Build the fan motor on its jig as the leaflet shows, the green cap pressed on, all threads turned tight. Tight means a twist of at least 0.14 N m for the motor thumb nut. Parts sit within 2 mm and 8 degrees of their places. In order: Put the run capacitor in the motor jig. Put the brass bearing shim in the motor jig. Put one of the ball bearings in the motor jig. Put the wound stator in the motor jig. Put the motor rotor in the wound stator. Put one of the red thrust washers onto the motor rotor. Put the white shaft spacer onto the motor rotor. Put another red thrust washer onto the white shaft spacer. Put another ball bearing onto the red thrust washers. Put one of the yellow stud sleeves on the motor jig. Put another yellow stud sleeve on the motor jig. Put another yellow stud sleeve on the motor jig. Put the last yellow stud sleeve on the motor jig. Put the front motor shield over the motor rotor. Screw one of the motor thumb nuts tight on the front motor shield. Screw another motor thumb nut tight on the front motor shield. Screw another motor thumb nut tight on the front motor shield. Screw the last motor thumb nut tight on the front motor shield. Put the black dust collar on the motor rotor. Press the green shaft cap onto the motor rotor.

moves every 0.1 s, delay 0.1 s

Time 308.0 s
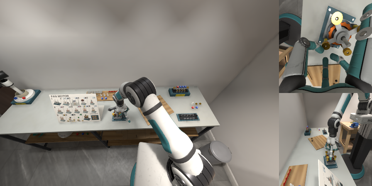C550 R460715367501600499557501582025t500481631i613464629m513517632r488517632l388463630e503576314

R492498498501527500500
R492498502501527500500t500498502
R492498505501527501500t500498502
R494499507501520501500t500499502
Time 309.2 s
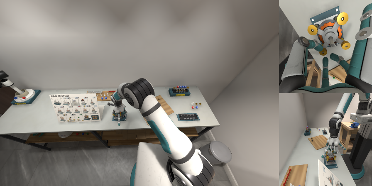C550 R456714367500600500596500529028t500476635i613464629m513517632r488517632l388463630e502577314

R497499495500488500500
R503499483500464500500
R512499486500453500500t500501499
R519499501500452500500
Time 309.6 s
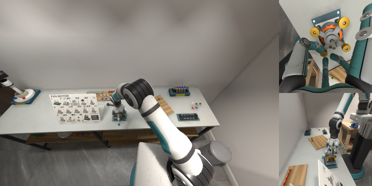C550 R455714364500600500589500545024t500481632i613464629m513517632r488517632l388463630e501576312

R518499512500459500500t500498501
R507499510500479500500t500498501
R496499504500499500500
R493499497500514500500
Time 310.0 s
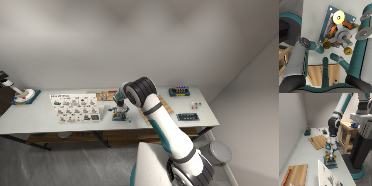C550 R460715367500600500552500585025t500481632i613464629m513517632r488517632l388463630e503576314

R493498495501524501500t500498501
R492498496501527500500t500497502
R491498499501527500500
R491499503501528500500t500496503
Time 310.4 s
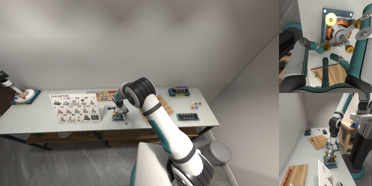C550 R459715365500600499574500567024t500481631i613464629m513517632r488517632l388463630e502576314

R492499506501525501500
R494499508501515501500t500497503
R496499509t500497503
Rt500498503
